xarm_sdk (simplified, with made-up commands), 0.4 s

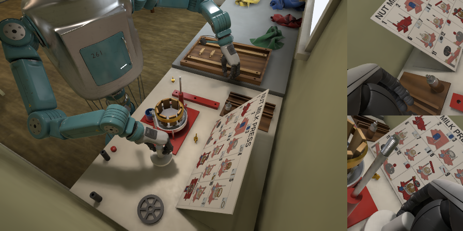R 565 -88 885, 1 0 -100, 73 69 0, 20, tips 15 27 124, 21 63 126, 4 62 125. L 518 362 934, 0 0 -100, -98 17 0, 12, tips 15 -34 125, 21 -60 125, 4 -61 126. Base. Camera 862 -243 1482, -49 39 -78, 68 73 -6
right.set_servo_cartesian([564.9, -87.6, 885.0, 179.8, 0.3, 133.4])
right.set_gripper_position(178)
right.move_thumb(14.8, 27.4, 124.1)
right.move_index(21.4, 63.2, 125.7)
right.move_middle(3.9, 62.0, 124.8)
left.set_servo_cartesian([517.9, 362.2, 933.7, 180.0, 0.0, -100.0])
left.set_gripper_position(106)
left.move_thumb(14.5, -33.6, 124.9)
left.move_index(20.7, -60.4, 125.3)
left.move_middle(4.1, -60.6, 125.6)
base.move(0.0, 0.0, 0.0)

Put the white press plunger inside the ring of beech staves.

right.set_servo_cartesian([558.5, -79.7, 970.9, 180.0, 0.2, 137.0])
right.set_gripper_position(49)
right.move_thumb(16.8, 45.4, 119.2)
right.move_index(20.4, 49.7, 121.4)
right.move_middle(4.3, 57.6, 122.9)
left.set_servo_cartesian([517.8, 362.3, 933.7, 180.0, 0.0, -100.0])
left.set_gripper_position(109)
left.move_thumb(14.6, -33.3, 124.9)
left.move_index(20.7, -60.5, 125.3)
left.move_middle(4.2, -60.7, 125.6)
base.move(-0.1, 0.0, 0.0)
